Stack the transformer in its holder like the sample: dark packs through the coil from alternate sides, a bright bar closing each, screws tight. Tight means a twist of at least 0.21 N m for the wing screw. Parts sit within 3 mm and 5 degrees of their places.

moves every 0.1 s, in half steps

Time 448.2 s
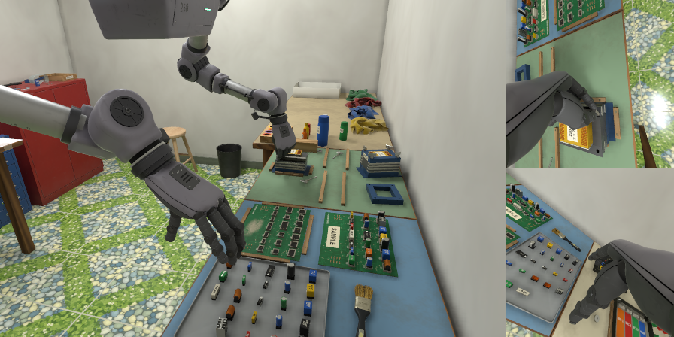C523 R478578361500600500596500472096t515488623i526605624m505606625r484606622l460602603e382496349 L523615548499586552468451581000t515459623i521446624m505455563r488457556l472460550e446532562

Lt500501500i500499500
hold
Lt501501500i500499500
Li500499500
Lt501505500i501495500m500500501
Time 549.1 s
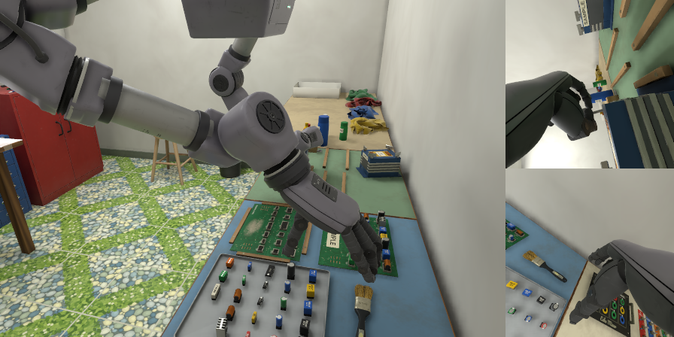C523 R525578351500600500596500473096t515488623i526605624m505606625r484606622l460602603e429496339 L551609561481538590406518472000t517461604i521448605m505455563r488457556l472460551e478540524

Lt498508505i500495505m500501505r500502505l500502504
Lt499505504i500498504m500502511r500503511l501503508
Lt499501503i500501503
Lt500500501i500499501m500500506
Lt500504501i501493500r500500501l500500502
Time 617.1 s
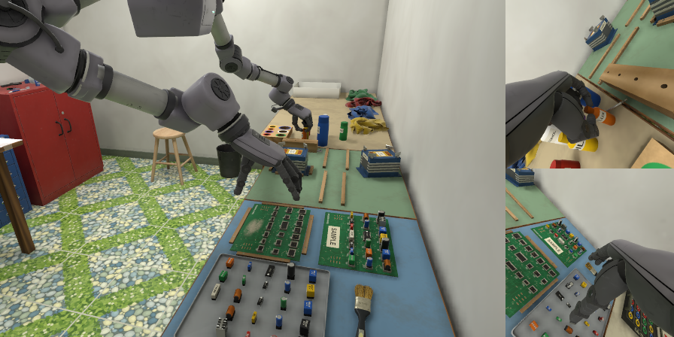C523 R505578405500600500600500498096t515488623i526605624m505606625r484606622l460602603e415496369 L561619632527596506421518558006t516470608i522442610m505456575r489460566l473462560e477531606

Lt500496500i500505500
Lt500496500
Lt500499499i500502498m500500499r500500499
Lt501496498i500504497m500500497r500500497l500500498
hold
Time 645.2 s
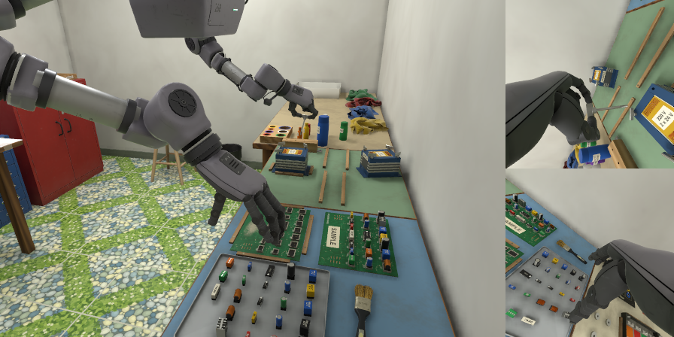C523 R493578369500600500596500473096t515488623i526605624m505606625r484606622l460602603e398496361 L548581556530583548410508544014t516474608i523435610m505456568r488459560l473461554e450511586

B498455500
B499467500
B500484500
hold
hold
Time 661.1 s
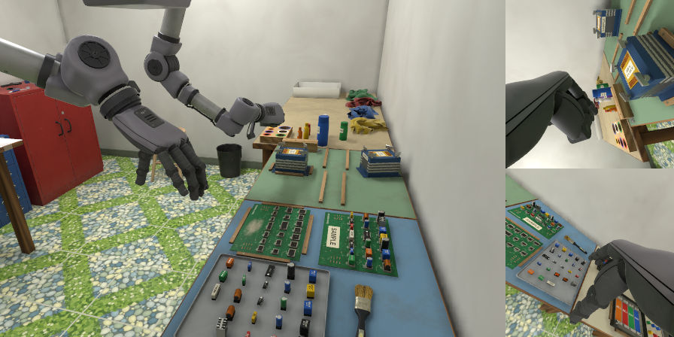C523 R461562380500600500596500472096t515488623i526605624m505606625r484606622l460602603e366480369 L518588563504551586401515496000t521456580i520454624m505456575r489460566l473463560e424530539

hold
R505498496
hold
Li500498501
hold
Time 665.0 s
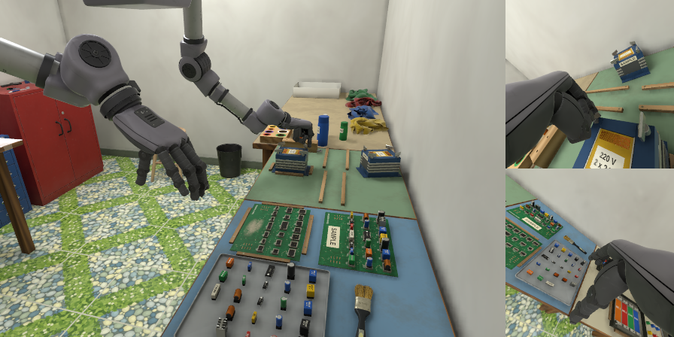C523 R462561380500600500596500472096t515488623i526605624m505606625r484606622l460602603e367479368 L553610562533594509415534460000t521456580i520453625m505456575r489460566l473463560e448532559

L498500490
L494500479
L489502474
L482502479
L475500490
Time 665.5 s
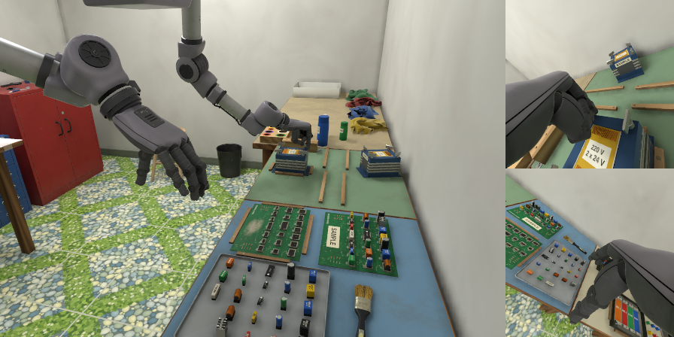C523 R462561380500600500596500472096t515488623i526605624m505606625r484606622l460602603e367479368 L551610558533594509415534460000t521456580i520453625m505456575r489460566l473463560e446533556

L472500500
L477500513
L487500524
L496500529
L504500528
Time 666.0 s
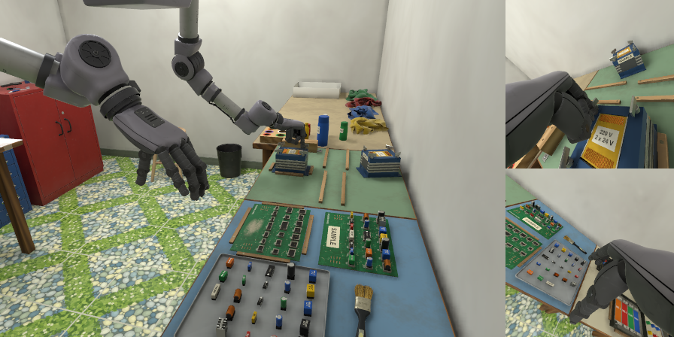C523 R462561380500600500596500472096t515488623i526605624m505606625r484606622l460602603e367479368 L546610562533594509415534460000t521456580i520453625m505456575r489460566l473463560e442531560

L511500524
L518500519
L526498512
L530500500
L525500487
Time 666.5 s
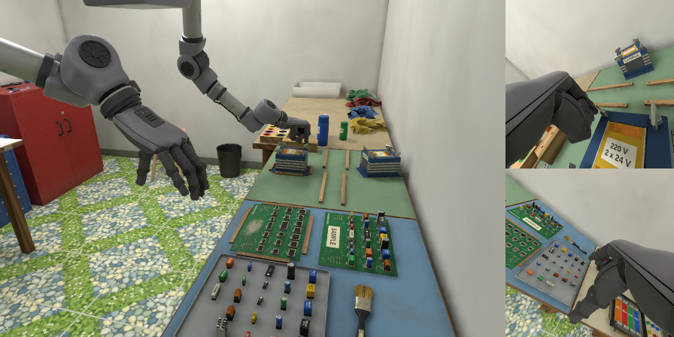C523 R462561380500600500596500472096t515488623i526605624m505606625r484606622l460602603e367479368 L551610566533594509415534460000t521456580i520453625m505456575r489460566l473463560e447531561

L514500476
L504500469
L497500469
L489500474
L482500481
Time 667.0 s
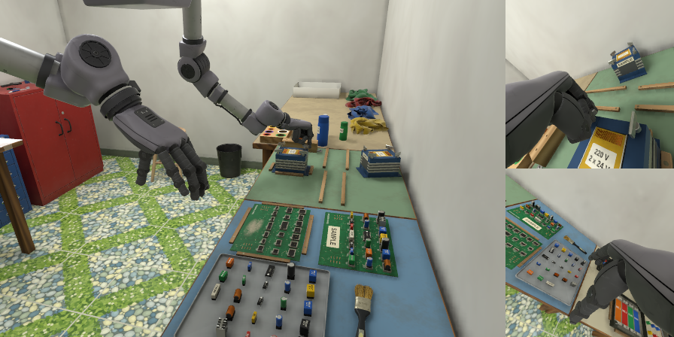C523 R462561380500600500596500472096t515488623i526605624m505606625r484606622l460602603e367479368 L552610560533594509415534460000t521456580i521451625m505456575r489460566l473463560e447532557

L485500488i500503499
hold
Li500505498
hold
L493502498i500505498
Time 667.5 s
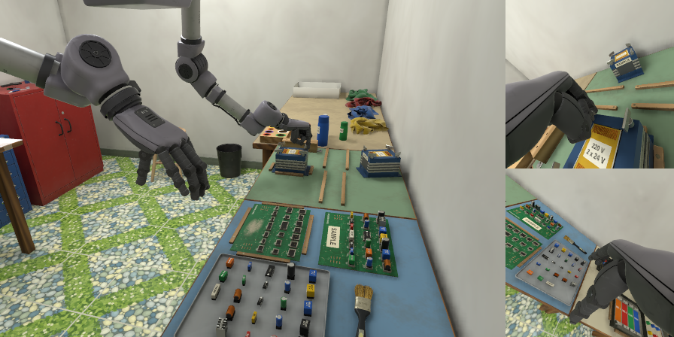C523 R462561380500600500596500472096t515488623i526605624m505606625r484606622l460602603e367479368 L551610558533594509415534460000t521456580i521451625m505456575r489460566l473463560e445532556

L483502495502502499500
L471502496
L470504507
L480502520i500506498
L490500531i500506498
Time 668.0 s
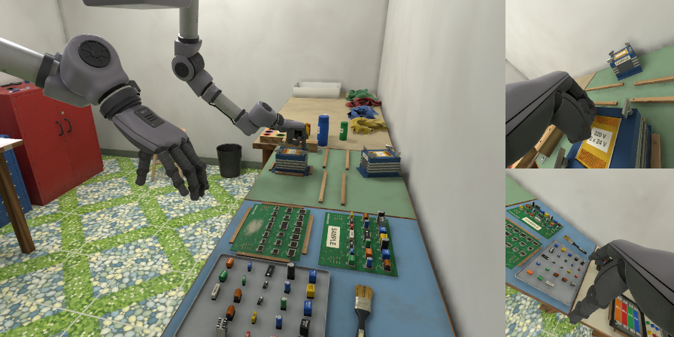C523 R462561379500600500596500472096t515488623i526605624m505606625r484606622l460602603e367479368 L546610559534594509415535461000t521456580i520453624m505456575r489460566l473463560e442531558

L499500532i500506498
L508500529i500501500
L517500524
L524500514
L530500506i500501500
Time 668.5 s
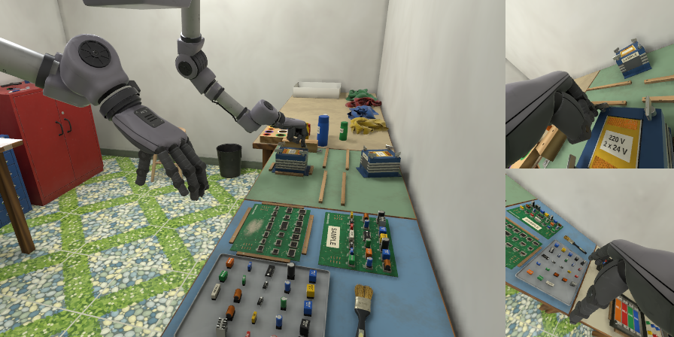C523 R462561380500600500596500472096t515488623i526605624m505606625r484606622l460602603e367479368 L549610566534594509415534461000t521457580i520458623m505456575r489460566l473463560e445530562

L526498490i500499500
L520498478i500498501
L508500469i500494502
L501500468i501494502
L493500470i500497501
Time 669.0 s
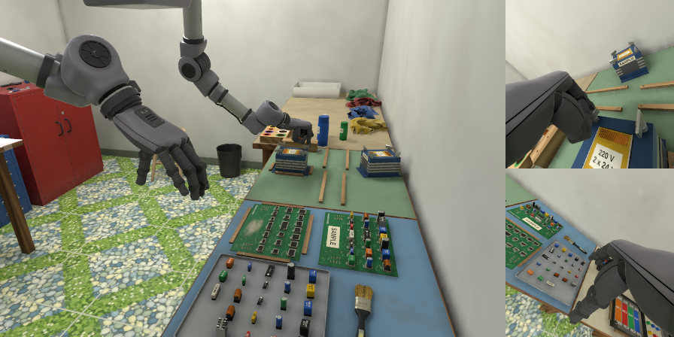C523 R462561380500600500596500472096t515488623i526605624m505606625r484606622l460602603e367479368 L553610561534594509415535461000t521456580i520454624m505456575r489460566l473463560e448532558

L483502472i500497501
L473502480i500497501
L469502490
L470502507
L478502521i500502499
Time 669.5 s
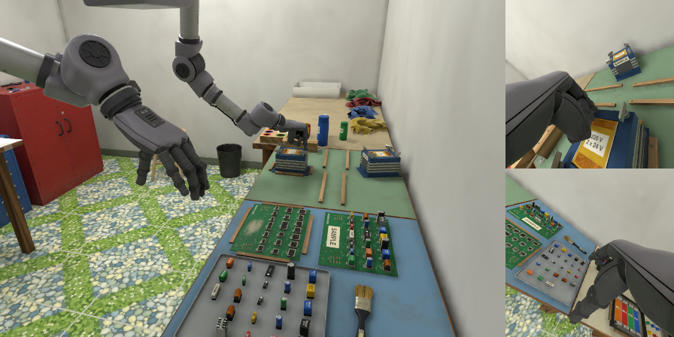C523 R462561379500600500596500472096t515488623i526605624m505606625r484606622l460602603e367479368 L547610558534594509415534461000t521456580i521450626m505456575r489460566l473463560e443532557

L489500528
L496500531i500502499
L505500530
L514500527i500498501
L525498516i500498501
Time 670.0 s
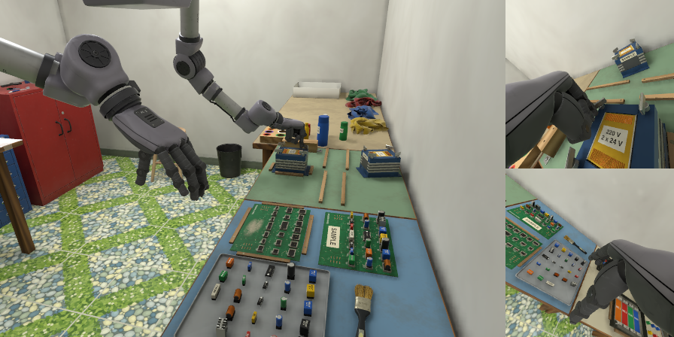C523 R462561380500600500596500472096t515488623i526605624m505606625r484606622l460602603e367479368 L547610565534594509415534461000t521456580i520456623m505456575r489460566l473463560e443530562

L529498511
L528500496i500496502
L525500482i500495502
L513500472
L504500471i500495502
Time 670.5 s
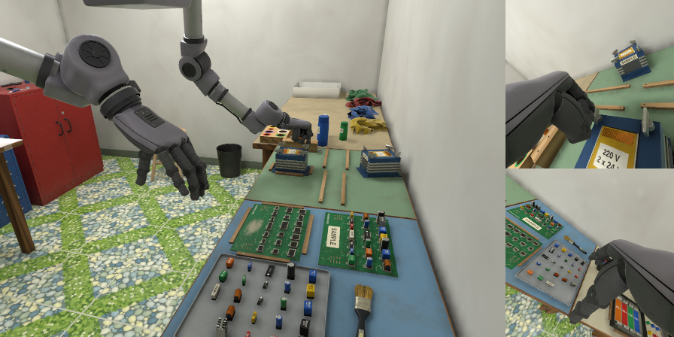C523 R462561380500600500596500472096t515488623i526605624m505606625r484606622l460602603e367479368 L553610563534594509415534461000t521456580i520453624m505456575r489460566l473463560e448532559

L496500472
L488500473
L477500477
L471500485i500502499
L470502500
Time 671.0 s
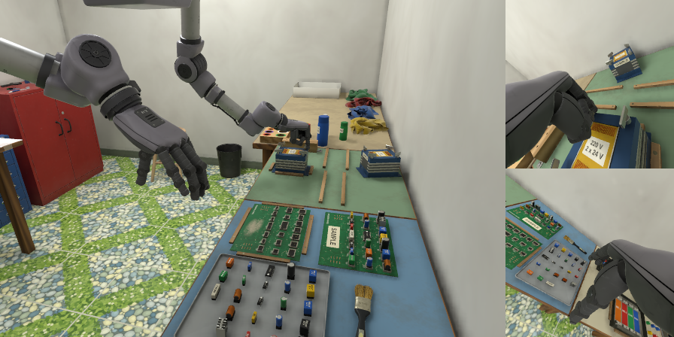C523 R462561380500600500596500472096t515488623i526605624m505606625r484606622l460602603e367479368 L549610557534594509415535461000t521456580i521448626m505456575r489460566l473463560e444532556

L473502514i500504499
L484502525
L494500530
L505500530i500501500
L510500528
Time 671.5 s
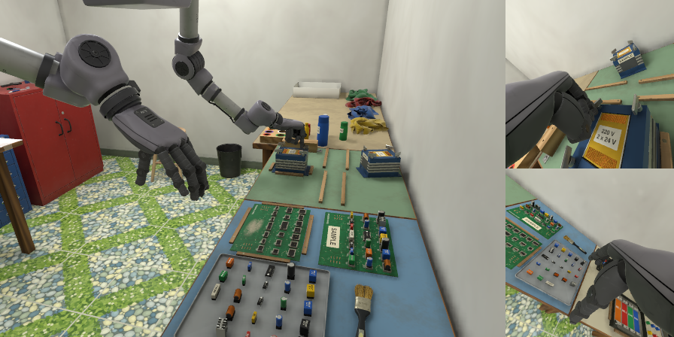C523 R462561379500600500596500472096t515488623i526605624m505606625r484606622l460602603e367479368 L546610563534594509415534461000t521456580i520455624m505456575r489460566l473463560e442530561

L521500522
L527500516
L528500500
L527498486
L518498474i500496502
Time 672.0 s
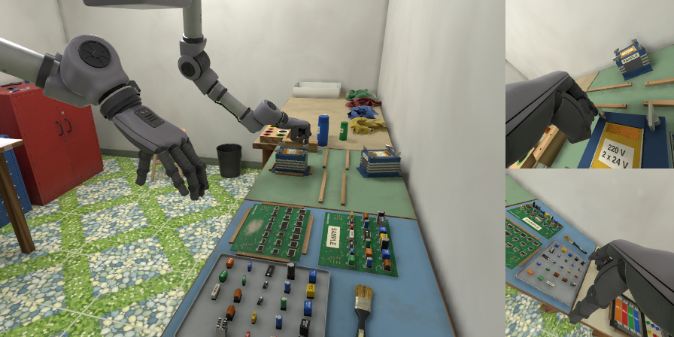C523 R462561380500600500596500472096t515488623i526605624m505606625r484606622l460602603e367479368 L551610565534594509415534461000t521456580i520456623m505456575r489460566l473463560e447531561

L509498471i500495502
L499500473i500495502
L491500476
L489502483
hold
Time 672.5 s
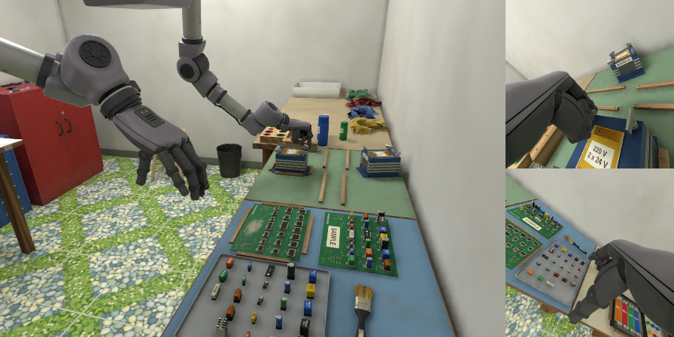C523 R462561380500600500596500472096t515488623i526605624m505606625r484606622l460602603e367479368 L552610559534594509415535461000t521456580i521449626m505456575r489460566l473463560e446532557

L499500496
Li500503499
L499498498
L505484502i500504499
L506472500i500504499
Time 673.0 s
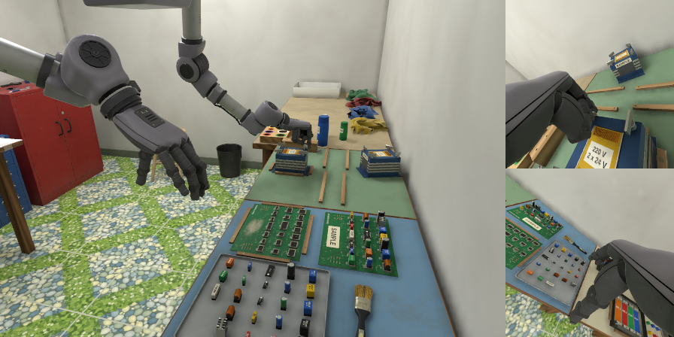C523 R462561380500600500596500472096t515488623i526605624m505606625r484606622l460602603e367479368 L552609559534594509415534461000t521456580i521451625m505456575r489460566l473463560e446532557

L492474477i500503499
L473486450i500501500
L465502440
L471512449
L483522470498500501500
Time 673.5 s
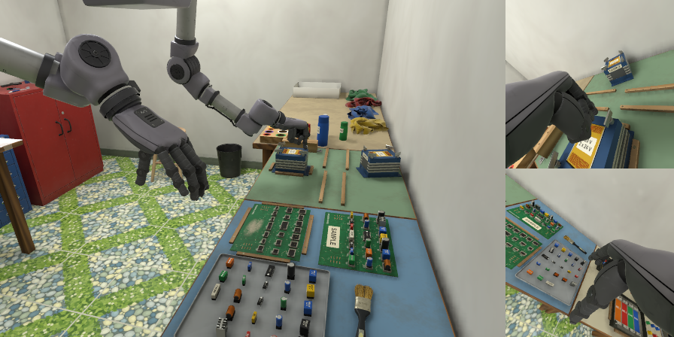C523 R462561379500600500596500472096t515488623i526605624m505606625r484606622l460602603e367479368 L546606548534594509415534461000t521456580i520454624m505456575r489460566l473463560e439533549

L495528491
L502518499
hold
hold
hold
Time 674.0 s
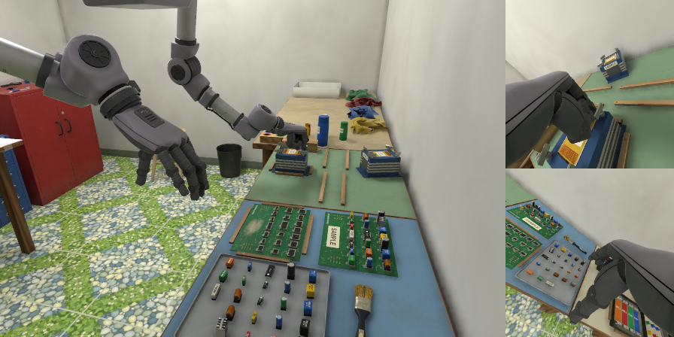C523 R462561380500600500596500472096t515488623i526605624m505606625r484606622l460602603e367479368 L546610547533594508415534460000t521456580i520454624m505456575r489460566l473463560e440534548

L509500497
L519500489
L516498479
L503500473
L492500473
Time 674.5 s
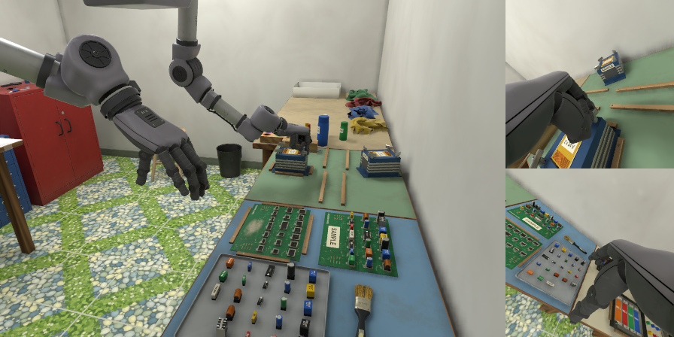C523 R462561380500600500596500472096t515488623i526605624m505606625r484606622l460602603e367479368 L548610542533594509415534460000t521456580i520453624m505456575r489460566l473463560e442535545

L489500474
L479500478
L471502485
L468502501
L475500518
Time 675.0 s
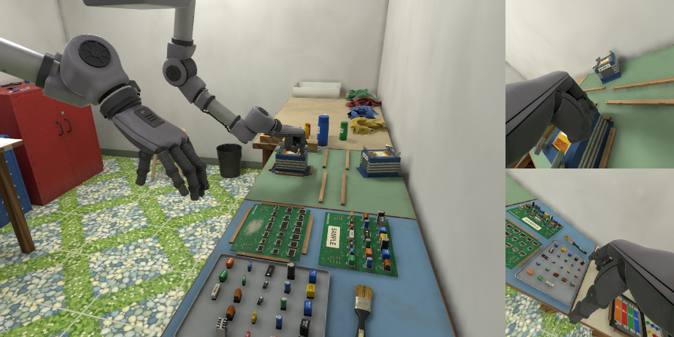C523 R462561379500600500596500472096t515488623i526605624m505606625r484606622l460602603e367479368 L542610539533594508415534460000t521456580i520452625m505456575r489460566l473463560e437534543

L484500527
L496500529
L504500528
L510500528
L519500523
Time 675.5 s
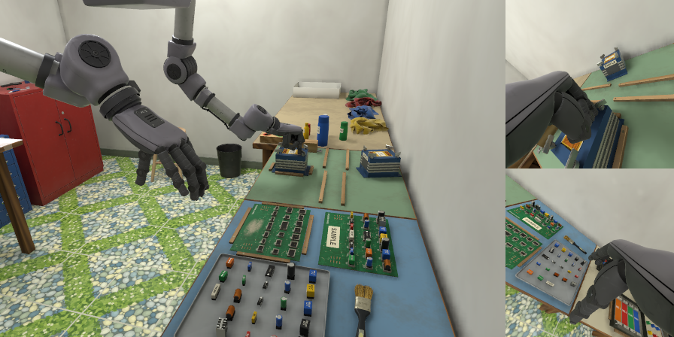C523 R462561380500600500596500472096t515488623i526605624m505606625r484606622l460602603e367479368 L542610546533594508415534460000t521456580i520456623m505456575r489460566l473463560e437533548

L529500515
L532498501
L529498487
L516498475i500497501
L506498470i500496501
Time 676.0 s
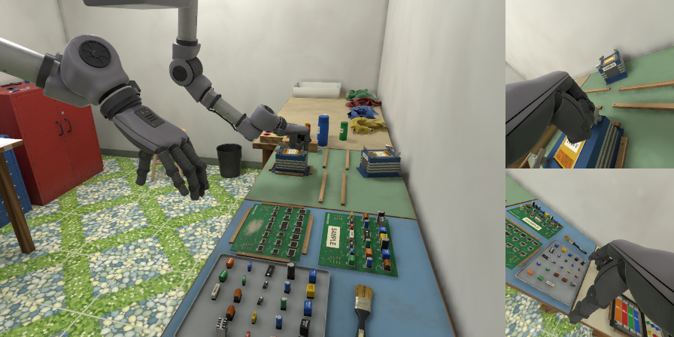C523 R462561380500600500596500472096t515488623i526605624m505606625r484606622l460602603e367479368 L548610545533594509415534460000t521456580i520455624m505456575r489460566l473463560e442534547

L500498470i500496501
L493500470499500498500i500496501
L482500475
L472502482
L469502496
